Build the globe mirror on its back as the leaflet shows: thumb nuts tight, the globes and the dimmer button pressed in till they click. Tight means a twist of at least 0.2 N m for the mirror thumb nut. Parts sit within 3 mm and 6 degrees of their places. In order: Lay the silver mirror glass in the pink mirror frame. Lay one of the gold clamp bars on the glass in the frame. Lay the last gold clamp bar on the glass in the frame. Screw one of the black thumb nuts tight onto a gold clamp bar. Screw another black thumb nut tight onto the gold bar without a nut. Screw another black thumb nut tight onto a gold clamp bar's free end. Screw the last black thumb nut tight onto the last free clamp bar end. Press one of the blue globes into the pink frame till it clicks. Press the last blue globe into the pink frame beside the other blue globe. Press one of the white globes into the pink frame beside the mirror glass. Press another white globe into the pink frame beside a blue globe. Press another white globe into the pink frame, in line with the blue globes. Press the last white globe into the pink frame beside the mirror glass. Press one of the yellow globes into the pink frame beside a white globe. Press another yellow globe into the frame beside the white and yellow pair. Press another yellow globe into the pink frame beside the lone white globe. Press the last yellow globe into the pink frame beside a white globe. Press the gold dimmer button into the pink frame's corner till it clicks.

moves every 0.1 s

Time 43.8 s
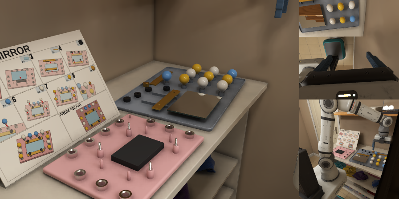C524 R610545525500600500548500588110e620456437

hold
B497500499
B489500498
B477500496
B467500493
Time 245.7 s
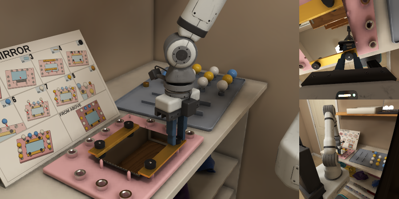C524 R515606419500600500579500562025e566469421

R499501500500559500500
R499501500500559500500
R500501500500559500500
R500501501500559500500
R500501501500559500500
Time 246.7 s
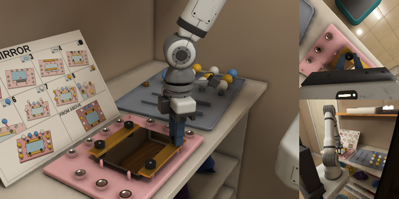C524 R515606419500600500526500403030e565469421

hold
hold
hold
hold
hold
R500500500500477500500
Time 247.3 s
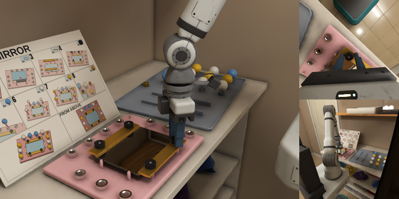C524 R515606419500600500526500403034e565469421

R500500500500455500500
R500500500500444500500
R500499500500443500500
R501499500500443500500
R500500500500443500500
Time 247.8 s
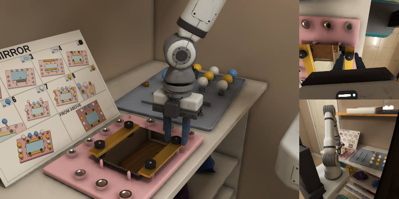C524 R515606419500600500591500458034e565469421

R500500500500443500500
R500500500500443500500
R501500500500443500500
R500500500500443499500
R500500500500443499500
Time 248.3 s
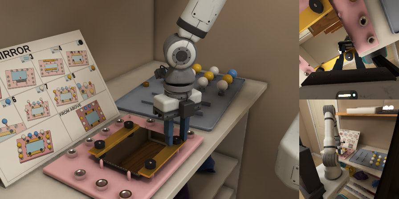C524 R515606419501600500578499562034e565469421

R500500500500443500500
R500500500500443500500
R500499500500443500500
R500500500500443500500
R500500500500443500500
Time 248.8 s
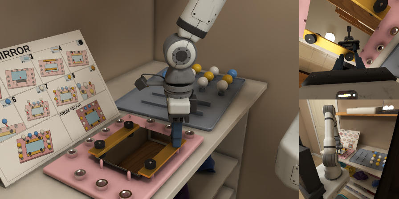C524 R515606419500600500489500599034e565469421

R500500500500443500500
R500500500500442500500
R501500500500443500500
R500499500500443500500
R500499500500443500500
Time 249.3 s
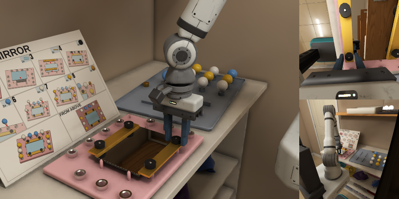C524 R515606419500600500410500544034e565469421

R500500500500443500500
R500500500500443500500
R500500500500446500500
R500500500500465500500
R500500500500486500500
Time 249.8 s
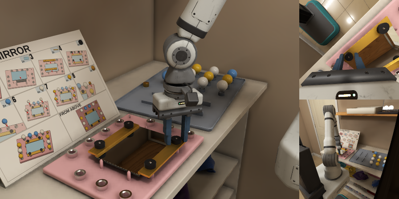C524 R515606419500600500406500465034e565469421

hold
R500500500500500500466
hold
hold
hold
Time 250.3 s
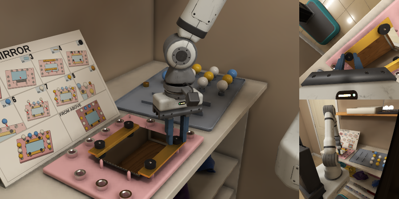C524 R515607419501600500406501465026e565469421

hold
hold
R500499500500522500500
R500500500500544500500
R500500500500556500500
R500500500500556500500
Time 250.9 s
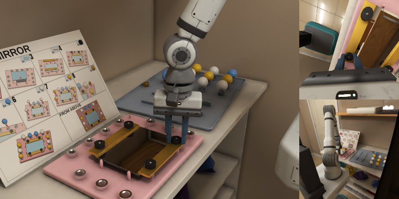C524 R515607419501600500403501523026e565469421

R500500500500556500500
R500500500500557500500
R500500500500557500500
R500500500500556500500
R500500500500556500500
